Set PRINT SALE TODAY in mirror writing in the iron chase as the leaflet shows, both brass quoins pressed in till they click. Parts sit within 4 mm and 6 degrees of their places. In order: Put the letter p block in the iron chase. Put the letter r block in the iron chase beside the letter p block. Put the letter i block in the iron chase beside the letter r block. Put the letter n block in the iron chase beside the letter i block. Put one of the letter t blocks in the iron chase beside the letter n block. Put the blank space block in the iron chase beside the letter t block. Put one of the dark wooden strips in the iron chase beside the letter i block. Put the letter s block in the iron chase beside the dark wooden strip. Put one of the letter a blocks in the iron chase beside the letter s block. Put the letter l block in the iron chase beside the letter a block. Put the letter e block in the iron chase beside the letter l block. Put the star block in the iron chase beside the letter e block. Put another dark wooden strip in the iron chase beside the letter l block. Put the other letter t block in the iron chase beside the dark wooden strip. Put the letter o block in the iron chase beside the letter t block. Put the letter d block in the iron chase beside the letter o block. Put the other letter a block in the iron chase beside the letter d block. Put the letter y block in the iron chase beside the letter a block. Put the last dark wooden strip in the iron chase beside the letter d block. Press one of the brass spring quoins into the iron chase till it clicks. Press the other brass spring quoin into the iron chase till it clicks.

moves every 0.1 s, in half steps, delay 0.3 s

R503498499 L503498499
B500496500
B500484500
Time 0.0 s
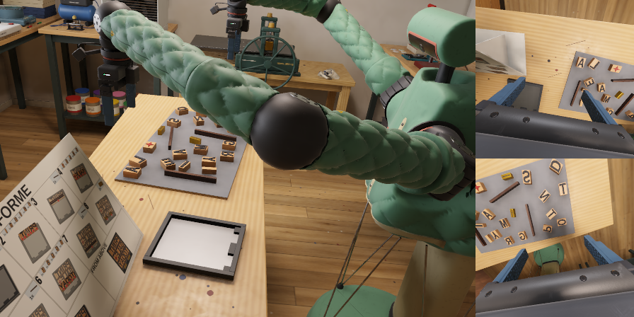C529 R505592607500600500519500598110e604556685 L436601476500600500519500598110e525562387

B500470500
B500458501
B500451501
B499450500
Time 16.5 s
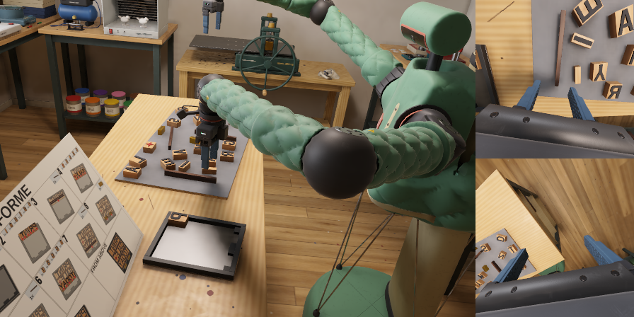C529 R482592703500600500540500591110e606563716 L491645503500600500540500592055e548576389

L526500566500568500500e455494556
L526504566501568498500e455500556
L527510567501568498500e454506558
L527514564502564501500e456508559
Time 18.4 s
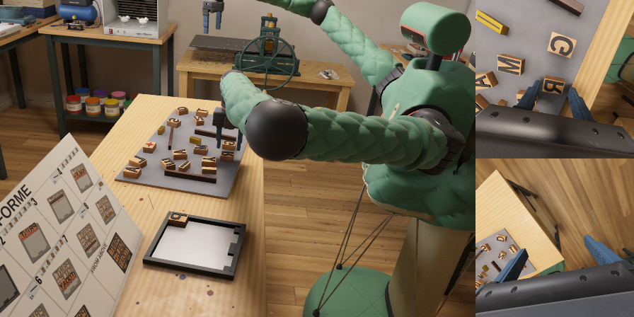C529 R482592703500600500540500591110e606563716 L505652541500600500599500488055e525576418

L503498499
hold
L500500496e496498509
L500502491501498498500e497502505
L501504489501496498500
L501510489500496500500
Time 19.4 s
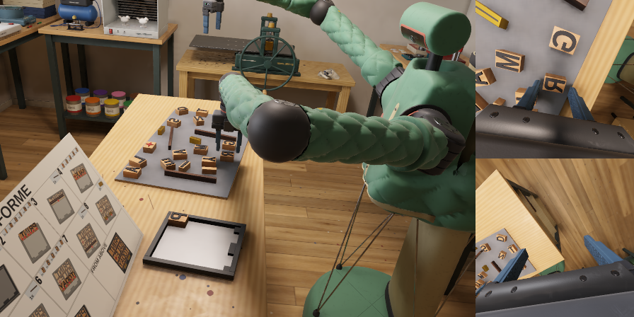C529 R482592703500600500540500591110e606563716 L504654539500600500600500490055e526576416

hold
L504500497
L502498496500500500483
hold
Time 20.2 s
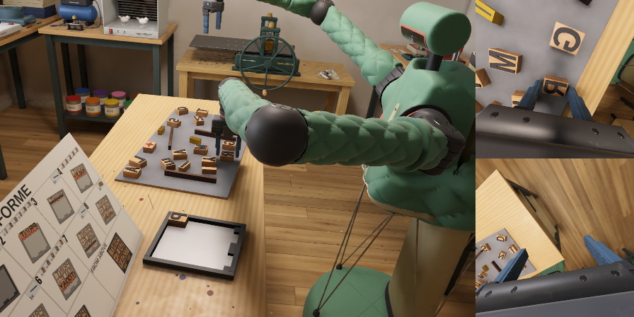C529 R482592703500600500540500591110e606563716 L504657539500600500600500491053e526578416

hold
L501498498500500500504
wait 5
L502482496
L501462494
L494438477502502501500e515482483
L486426451e529480463
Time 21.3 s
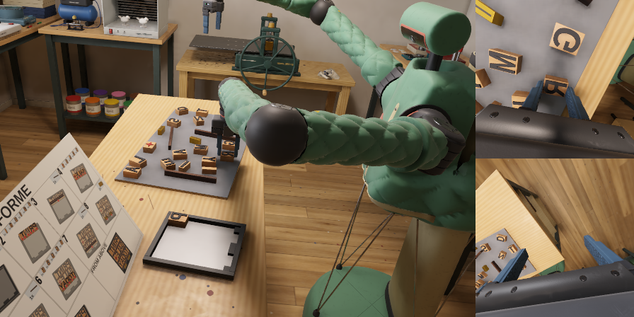C529 R482592703500600500540500591110e606563716 L504657539500600500600500491044e525578417

L475442414500502500500e542500436
L466470388500502500500e551518423
L458488371500504500500e559526415
L458494371e558530422
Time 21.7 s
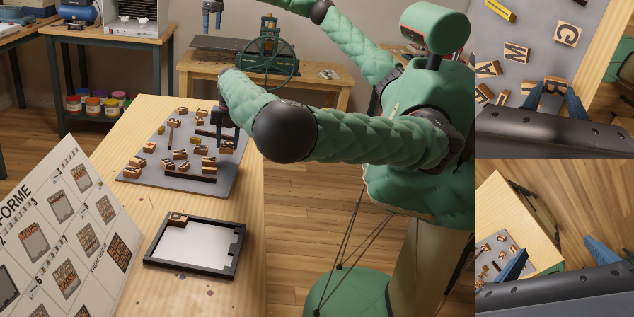C529 R482592703500600500540500592110e606563716 L503647534500600500600500490044e530574411

L458498371498504499500e559534424
L459498373500504500500e557534434
L460498372499504502500e555534442
L458498371499504502500e555530447
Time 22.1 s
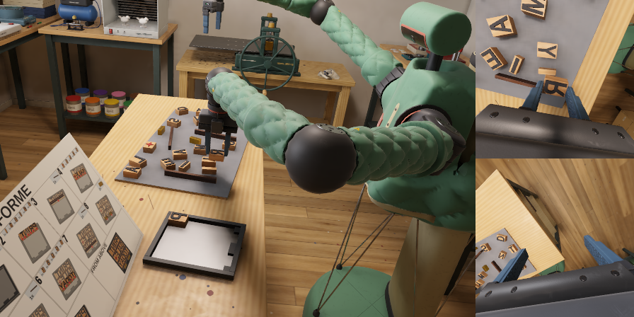C529 R482592702500600500540500592110e606563716 L494643509500600501599500488044e543579392

L459500369e551530454
L459502373499502502500e545526462
L460510381499504502500e536524471
L463518389
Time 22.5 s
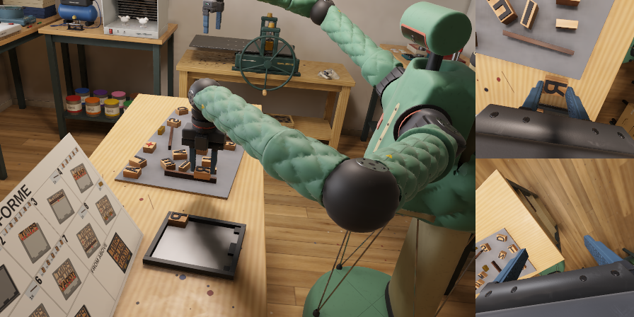C529 R482592703500600500540500591110e606563716 L486643483500600501599500485044e557586378

L470526403
L477526424497502501500
L484522450
L492514471
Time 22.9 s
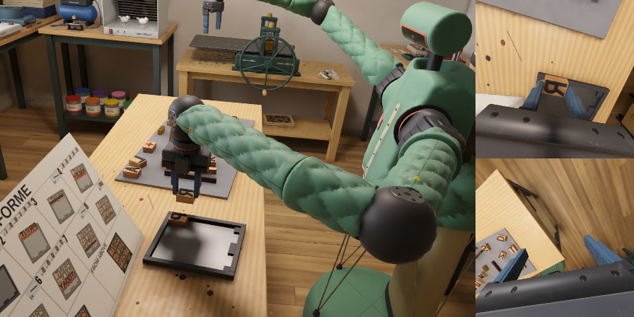C529 R482592702500600500540500591110e606563716 L477646457500600501598500483044e569592369

L495504487
L500498496
hold
hold
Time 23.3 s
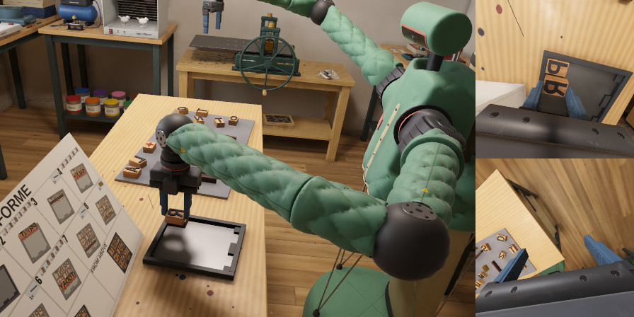C529 R482592702500600500540500591110e606563716 L473651445500600500598500482044e573595366

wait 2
L505496504
hold
L503496504
hold
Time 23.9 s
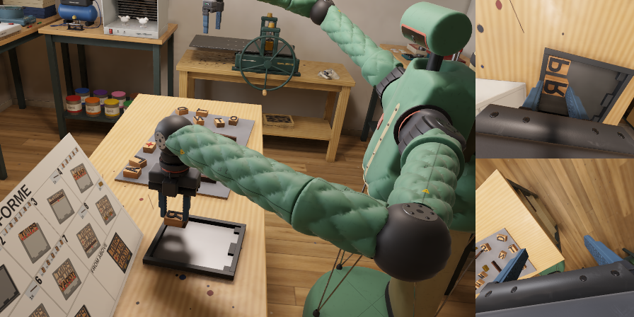C529 R482592702500600500540500591110e606563716 L473651444500600500598500482044e573596366

hold
L502506501
L502514501
L502522501e488498507
L502524501e488498507
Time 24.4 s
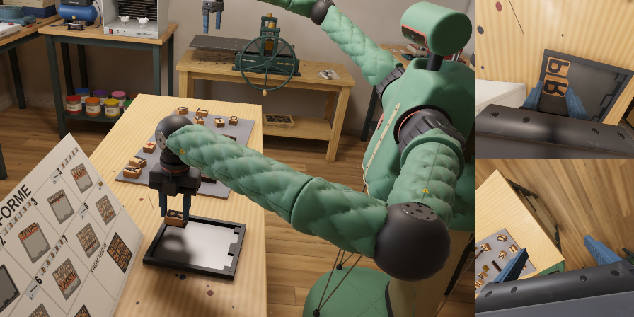C529 R482592702500600500540500591110e606563716 L473651444500600500598500482044e573596366

L501520503e485502508
L502514505e485500508
L502508505
L500502504
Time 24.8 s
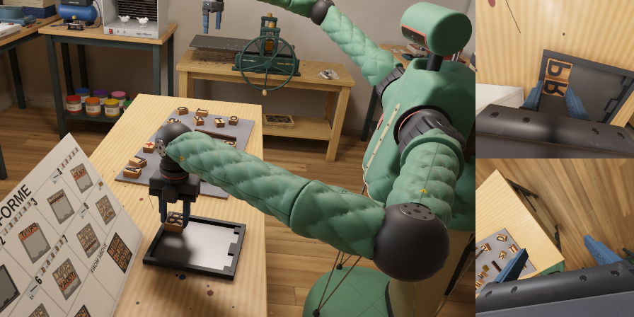C529 R482592702500600500540500591110e606563716 L473656445500600500598500482044e572596366

hold
L501498503502500501510
L501498503502500501505
hold
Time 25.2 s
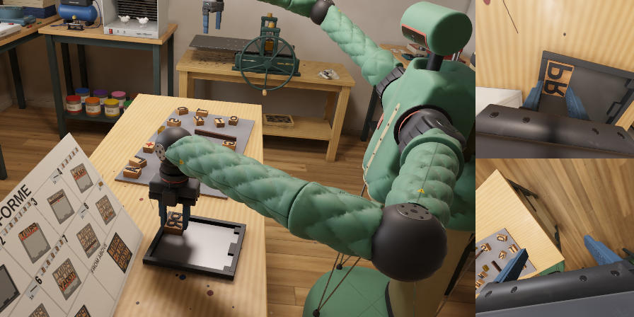C529 R482592702500600500540500592110e606563716 L472659445500600500598500482044e572596366

hold
hold
hold
hold
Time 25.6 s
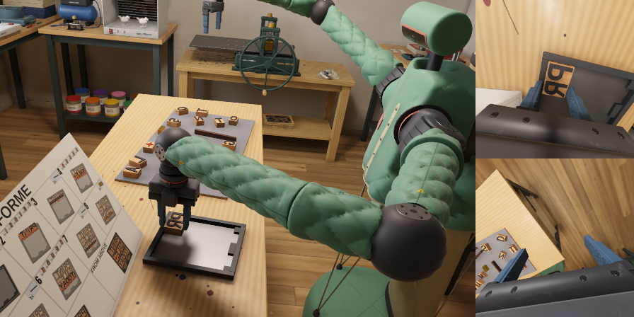C529 R482592702500600500540500591110e606563716 L472659445500600500598500482049e572596366

hold
hold
L503496499
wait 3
L502478501
L502458505500498500500
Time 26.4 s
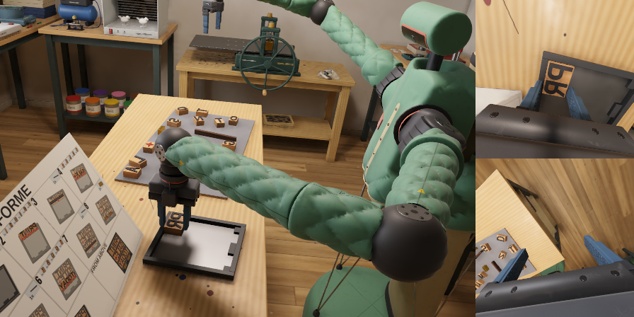C529 R482592702500600500540500591110e606563716 L472659445500600501598500482049e572596366

L502438528500484500500
L501428556500466500500
L499446593498450499500e438458545
L499470622498438499500e418456563
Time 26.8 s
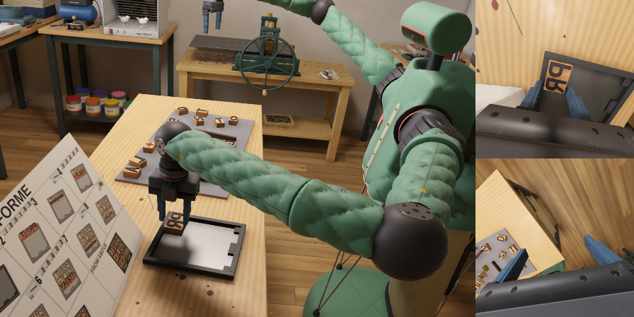C529 R482592702500600500540500591110e606563716 L472654446500600501599500484049e572596366

L498488637500432500500e411460572
L498496637500428500500e410466579
L500498633500428500500e413468582
L500500633500428500500e415468588
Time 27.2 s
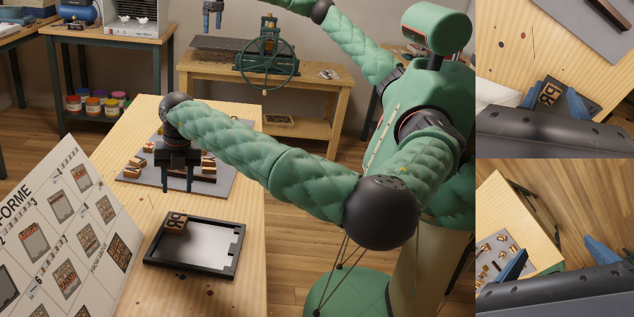C529 R482592702500600500540500591110e606563716 L472645467500600500598500522049e562588374

L499508629502432501500e418478591
L499516624503436499500e420484595
L500524605503446499500e432492585
L498526581502458501500e444498573
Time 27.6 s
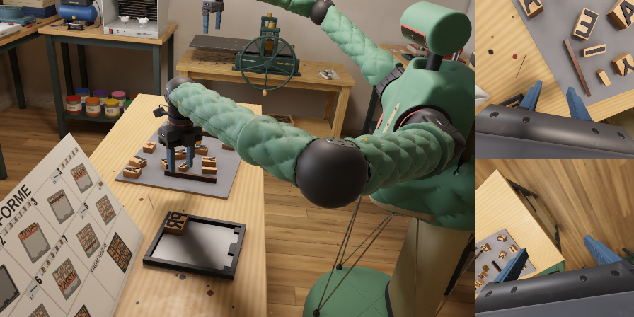C529 R482592702500600500540500592110e606563716 L471645495500600499574501567049e546581389

L501522554502474501500e461504552
L501514534502484501500
L502504514
hold
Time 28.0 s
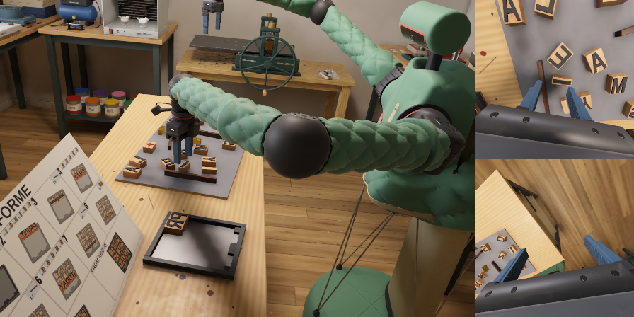C529 R482592703500600500540500592110e606563716 L470650516501600500546500589049e533578405

L501498498500500500500
L501498498
hold
hold
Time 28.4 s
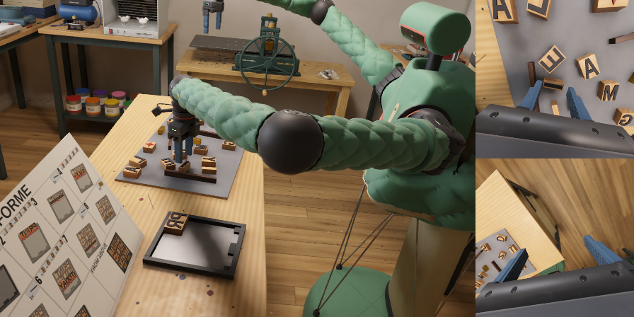C529 R482592703500600500540500591110e606563716 L470652519500600500541500591049e531578408

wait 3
L502498496
L500498496
hold
L502498496
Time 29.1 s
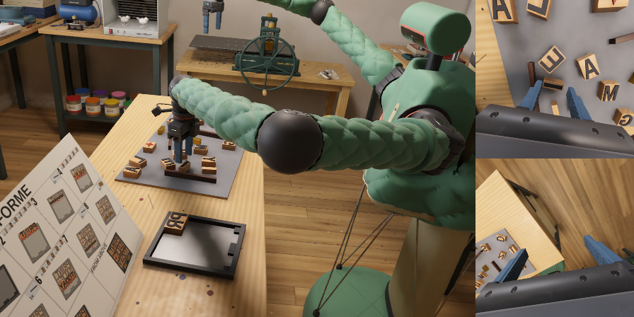C529 R482592703500600500540500591110e606563716 L470652519500600500541500591049e531578409

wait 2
L501498498500502500503
L499502497
L499506497501504503500
L500510496
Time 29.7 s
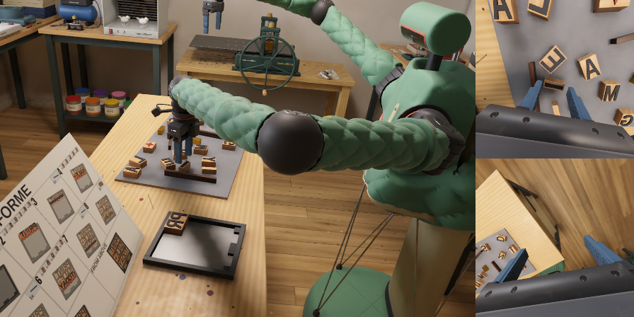C529 R482592703500600500540500591110e606563716 L470652518500600500541500591049e531578408

L502514496500502500500
L502518496
L501516498
L501510498
